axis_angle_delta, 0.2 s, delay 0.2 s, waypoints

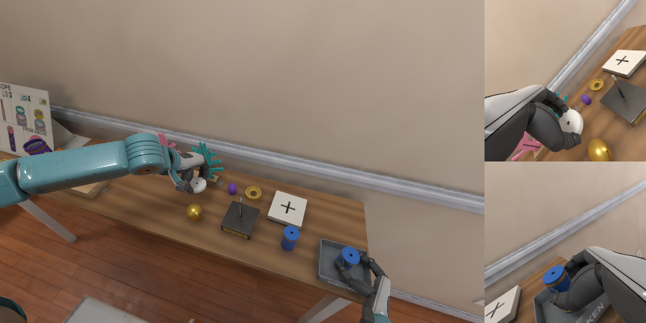R 410 -182 835, 71 59 -38, 64 -77 0, 36, tips 17 21 124, 21 72 125, 4 72 125. L 459 272 937, 0 0 -100, -98 18 0, 43, tips 15 -18 124, 21 -77 125, 5 -77 125. Base. Camera 126 25 1423, 67 22 -71, 31 -95 0

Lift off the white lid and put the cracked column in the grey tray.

right position: 0.0 0.0 -0.1; rotation: -0.02 0.94 -0.34 0.2; gripper: 3.8; thumb: 0.0 0.0 0.0; index: 0.0 0.2 0.0; middle: 0.0 0.1 0.0
left position: 0.0 0.0 0.0; gripper: 2.9; thumb: 0.3 -3.8 -1.3; index: -0.1 2.7 -0.8; middle: 0.0 1.4 -0.4
base: 0.0 0.0 0.0
